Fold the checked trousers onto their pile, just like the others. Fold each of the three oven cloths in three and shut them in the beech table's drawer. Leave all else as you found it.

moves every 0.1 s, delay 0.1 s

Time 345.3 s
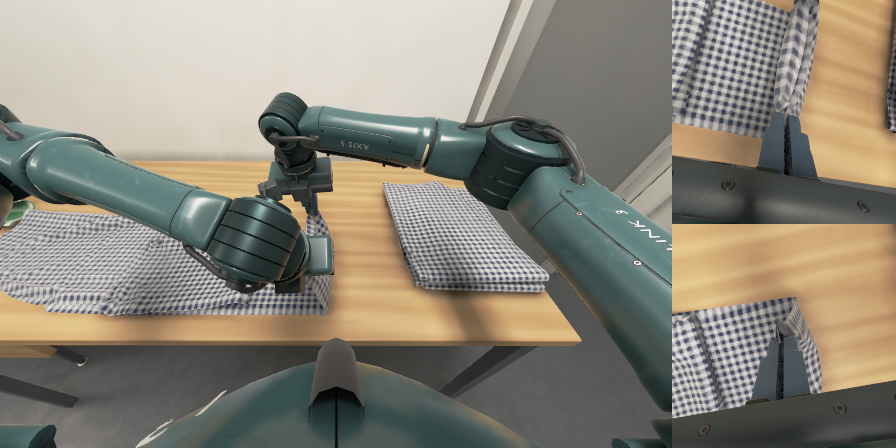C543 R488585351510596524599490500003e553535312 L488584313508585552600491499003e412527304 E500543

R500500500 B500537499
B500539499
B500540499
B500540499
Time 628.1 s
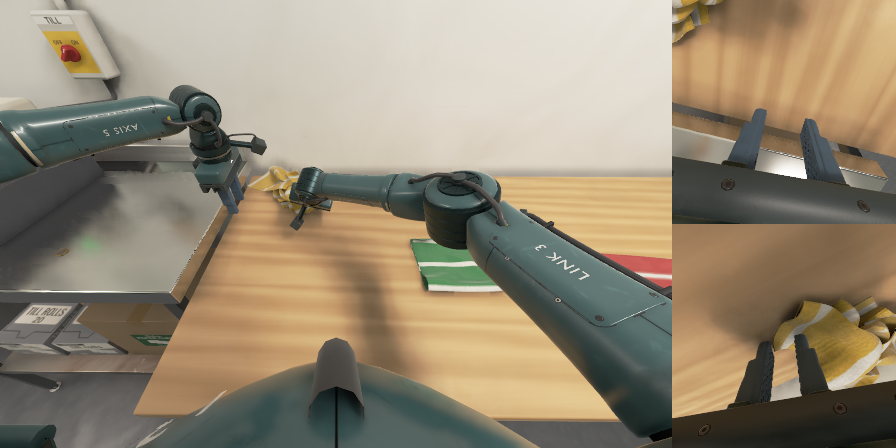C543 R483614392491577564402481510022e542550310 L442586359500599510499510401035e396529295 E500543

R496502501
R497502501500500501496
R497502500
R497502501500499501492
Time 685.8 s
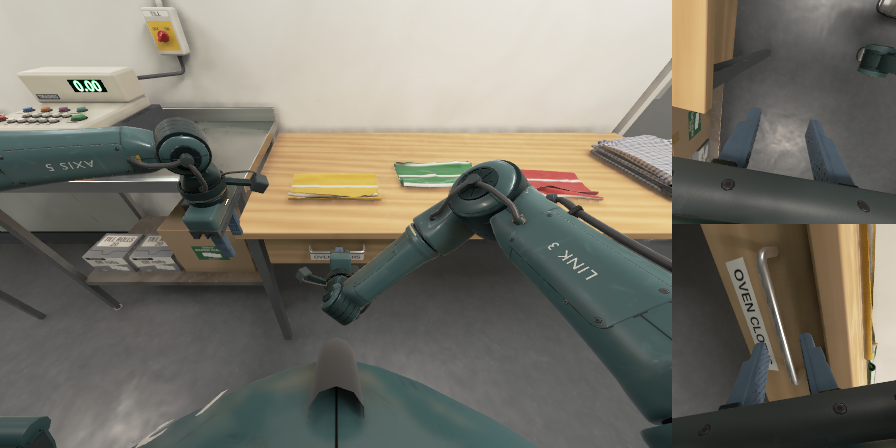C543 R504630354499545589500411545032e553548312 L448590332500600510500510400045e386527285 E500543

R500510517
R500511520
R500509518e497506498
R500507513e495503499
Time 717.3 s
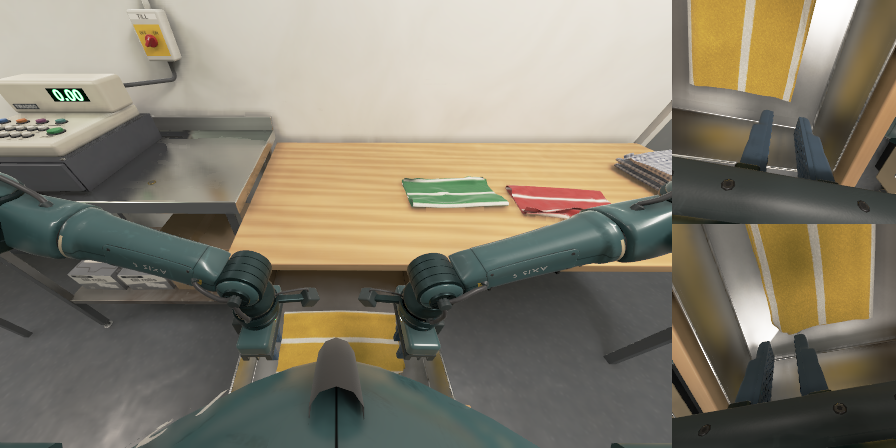C543 R534624293496600495501506600022e604541297 L471622294504600494500494400023e400542298 E500543

R501453517506500500500e506466493 L500454518506500500500
R500458517505500500500e504472493 L500459518505500500500
R500467514503500500500e503482494 L500467515503500500500
R500475513502500500500 L501475512502500501500
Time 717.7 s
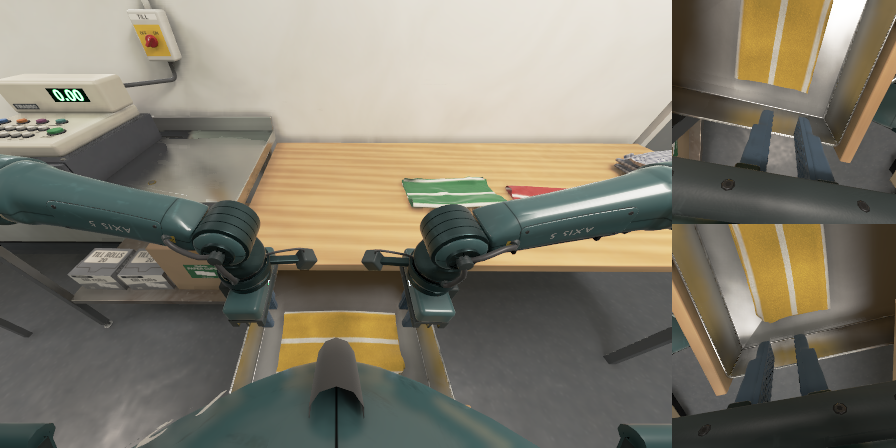C543 R534604300496600503501497600022e607529294 L471603301504600503500503400023e397529295 E500543

R500487507 L501487507
L500496503501500500500
hold
hold
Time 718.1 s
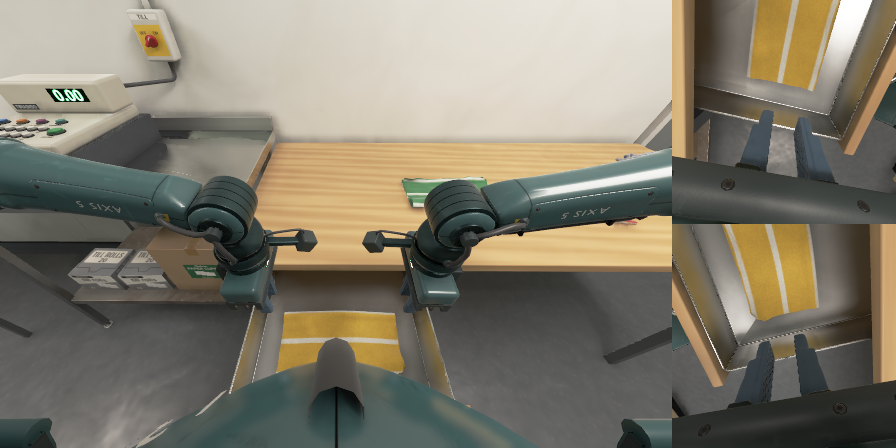C543 R534600303496600504501496600022e608526293 L471598304504600505500505400023e397525294 E500543

hold
B500499500
B500496500
B500493500
B500490500
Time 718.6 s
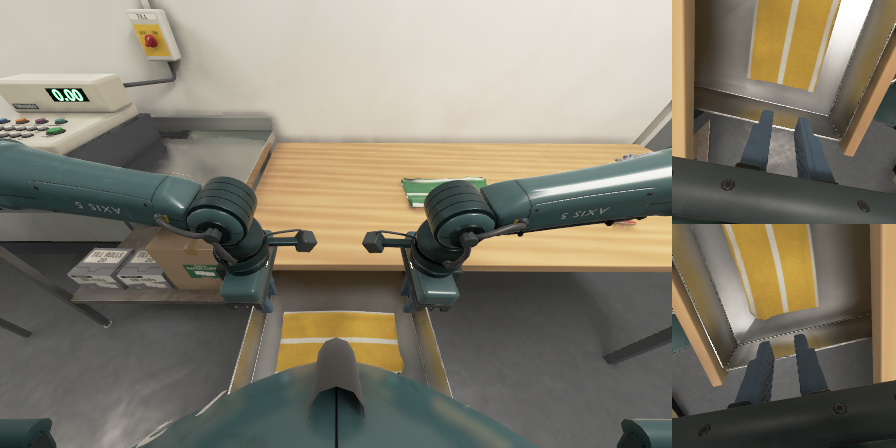C543 R534600303497600504501496600022e608526293 L471598304504600505500505400023e396525294 E500543

B500488500
B500486500
B500483500
B500480500
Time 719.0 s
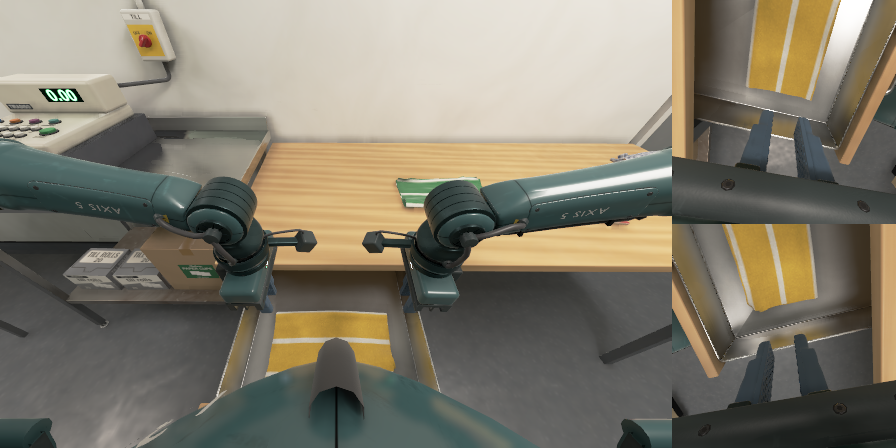C543 R534600303497600504501496600022e607526293 L471598304504600505500505400023e396525294 E500543

B500478500
B500476500
B499474500
B499472500
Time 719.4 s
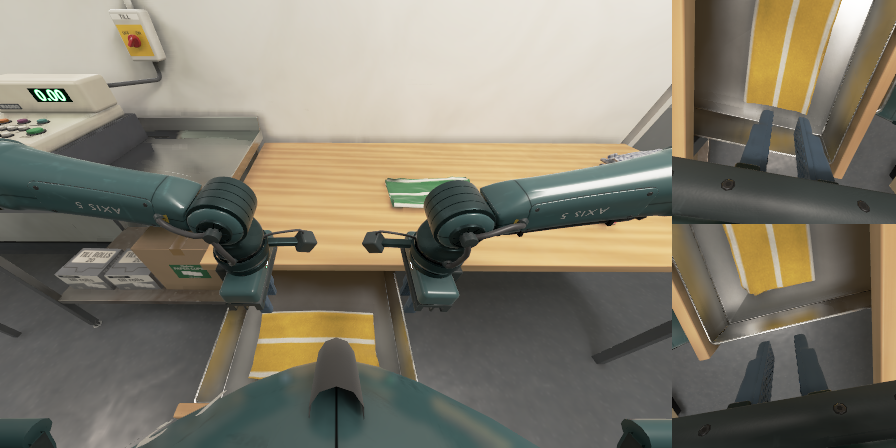C543 R534600303497600504501496600022e607526293 L471598304504600505500505400023e395525294 E500543

B500470500
B500467501
R500500501 B500466501
B500465500
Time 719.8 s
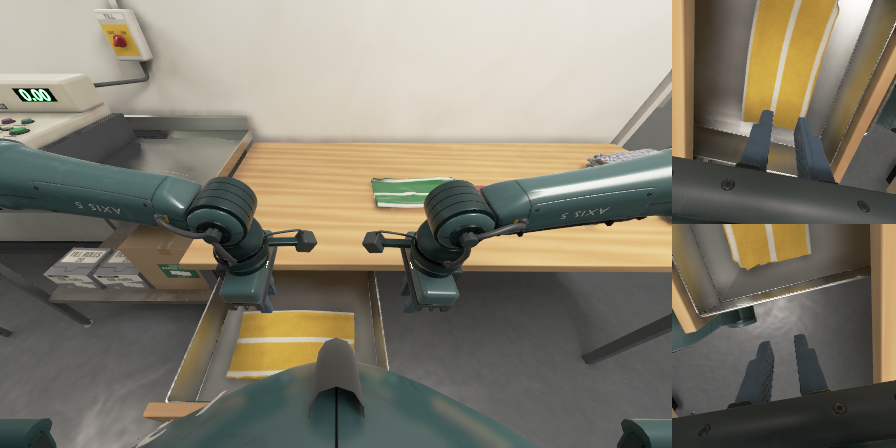C543 R534600303496600504501496600022e606526292 L471598304504600505500505400023e395525294 E500543

B500464500
B499462500
B499462500
B500461500
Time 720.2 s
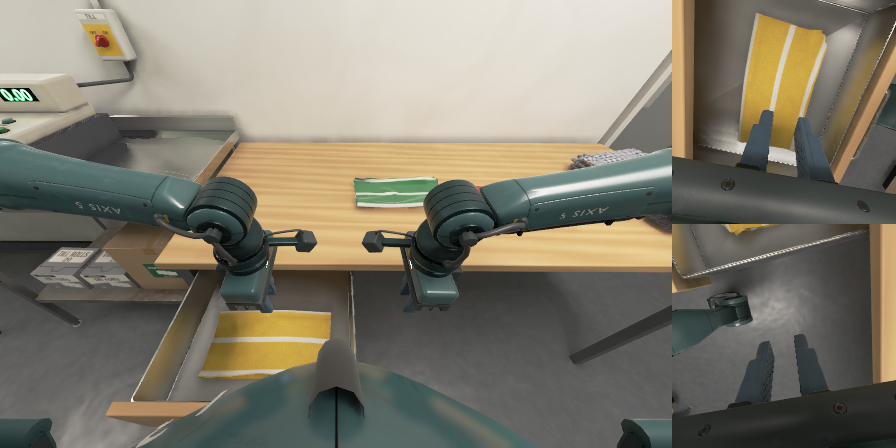C543 R534600303496600504501496600022e606526293 L471598304504600505500505400023e394525294 E500543

B500460500
B500459500
B500460500
B500460500
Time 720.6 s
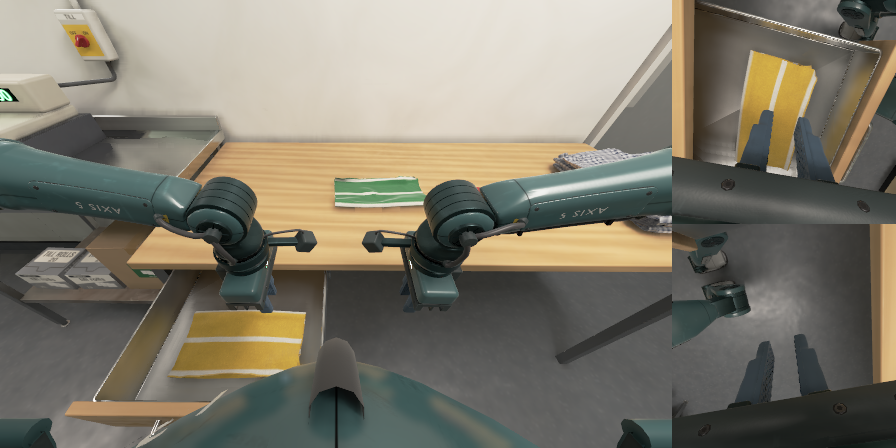C543 R534600303496600504501496600022e605526293 L471598304504600505500505400023e394525294 E500543

B499460500
B499460500
B500460501
B500461501
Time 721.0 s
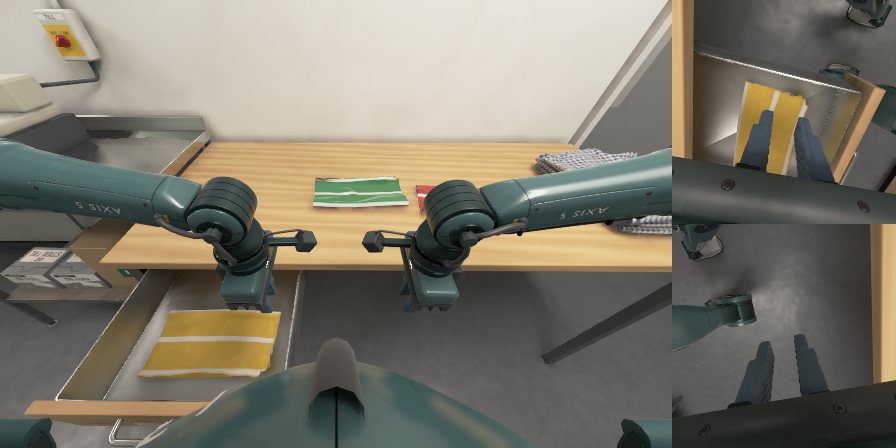C543 R534600303496600504501496600022e606526293 L471598304504600505500505400023e394525295 E500543

B500462500
B500463500
B500464500
B499465500
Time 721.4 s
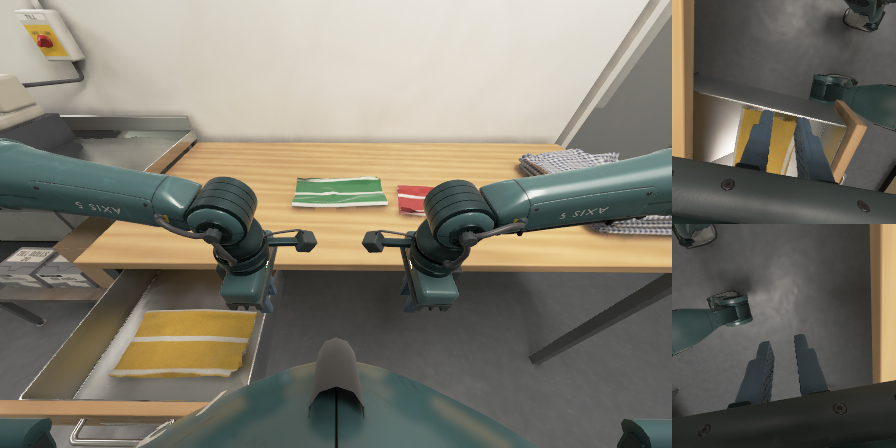C543 R534600303496600504501496600022e606526293 L471598304504600505500505400023e395525294 E500543

B499467500
B500469500
B500471500
B500473500
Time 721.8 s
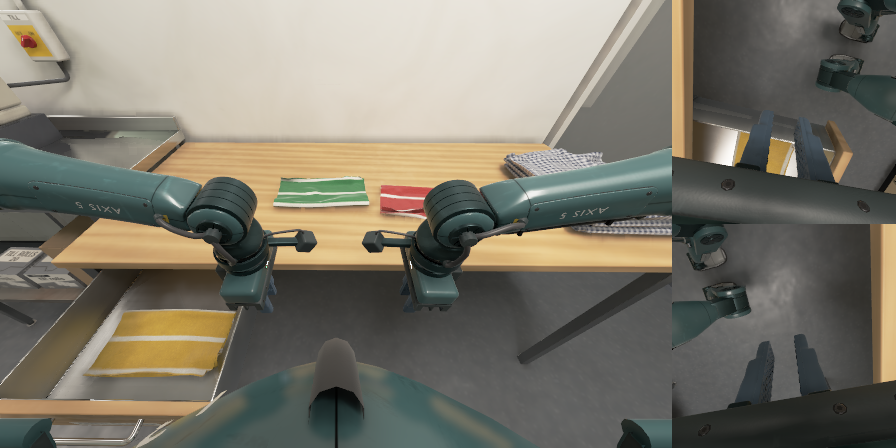C543 R534600303496600504501496600022e606526293 L471598304504600505500505400023e395525294 E500543

B500475500
B500477500
B500479500
B500482500
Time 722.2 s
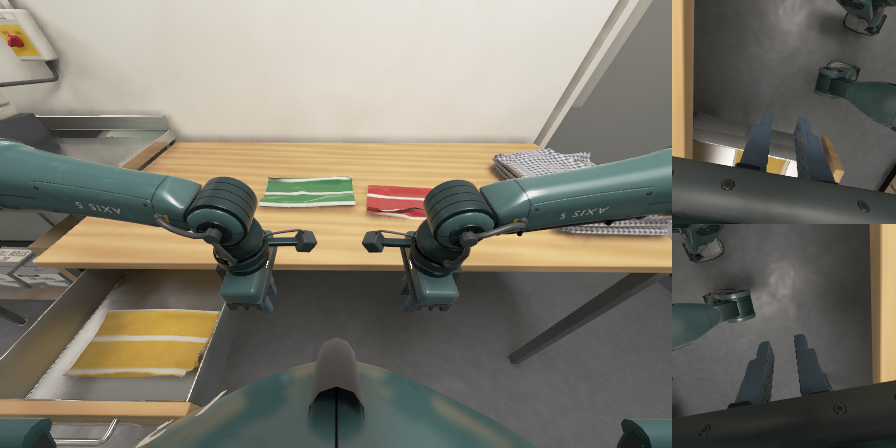C543 R534600303496600504501496600022e607526293 L471598304504600505500505400023e395525294 E500543

B500485500
B500487500
B500490500
B499492500
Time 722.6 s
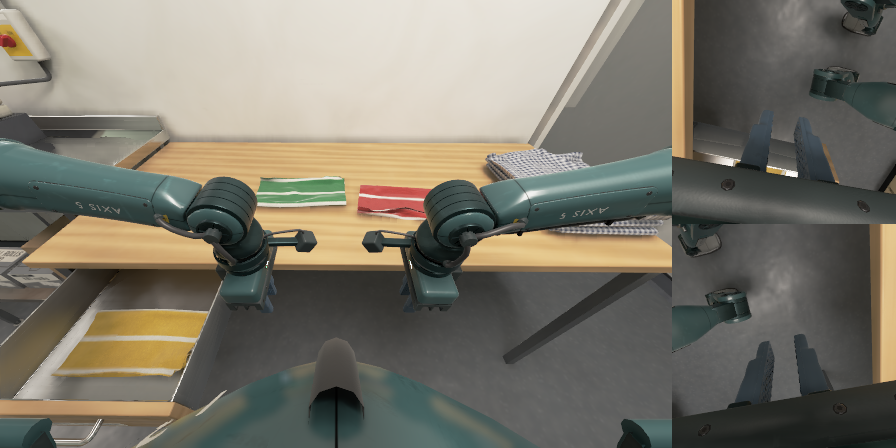C543 R534600303496600504501496600022e607526293 L471598304504600505500505400023e396525294 E500543

B499495500
hold
B505499500
B516499501
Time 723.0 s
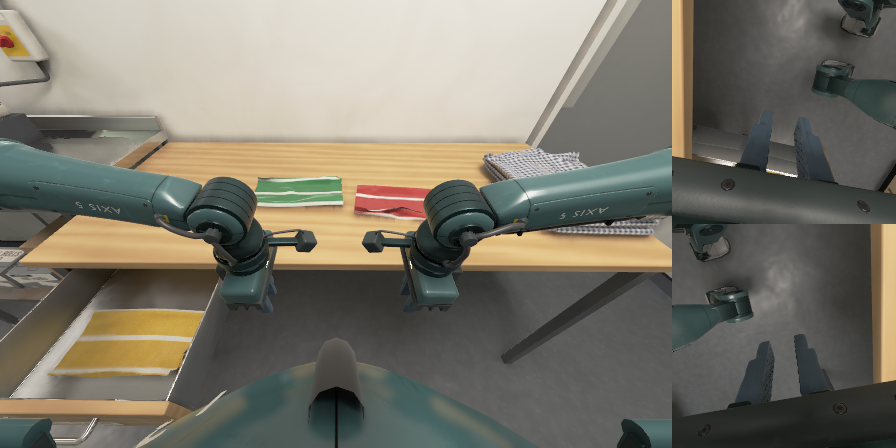C543 R534600303496600504501496600022e608526293 L471598304504600505500505400023e396525294 E500543

B529499501
R500501502500500500500 B540499500
B550498500
B558498500
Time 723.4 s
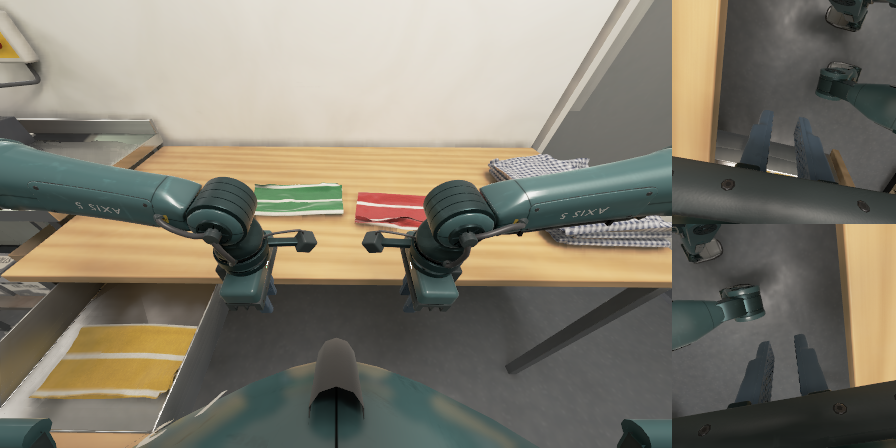C543 R534600303496600505501495600022e608526290 L471598304504600505500505400023e397525292 E500543

B563498500
B565498500
B565497501
B561497501
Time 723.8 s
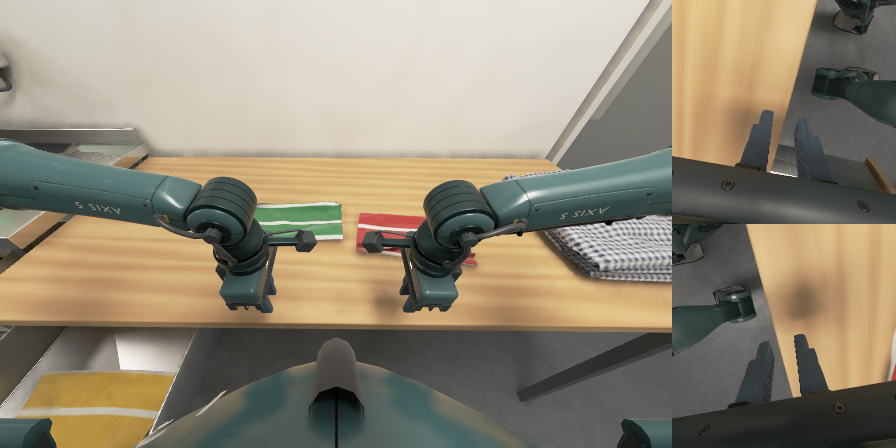C543 R534600303496600504501496600022e608526289 L471598304504600505500505400023e396525291 E500543

B557498500
B548499500
B539499500
B526499500
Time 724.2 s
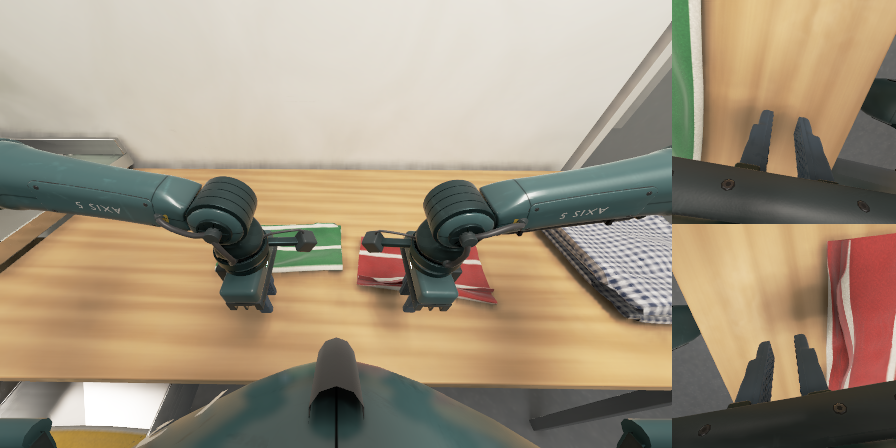C544 R534600303496600504501496600022e608526290 L471598304504600505500505400023e397525292 E500543

B514499500
hold
hold
hold
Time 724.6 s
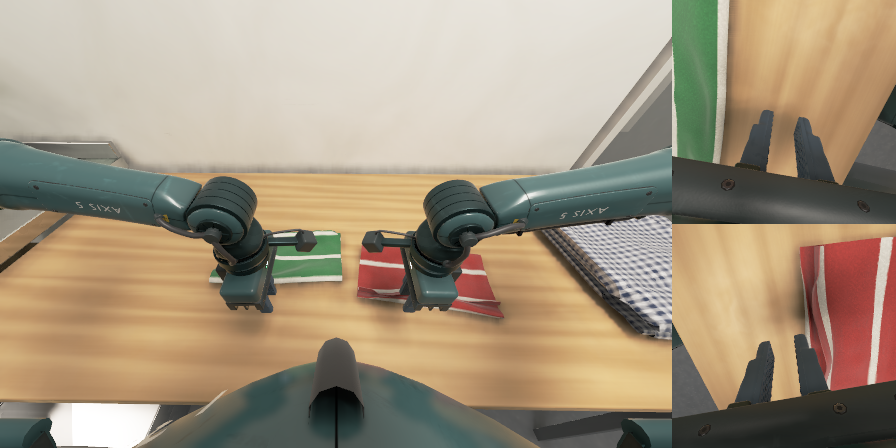C543 R534600303496600504501496600022e608526293 L471598304504600505500505400023e397525294 E500543

hold
hold
hold
R495500509499500500521 L494500508499500500521
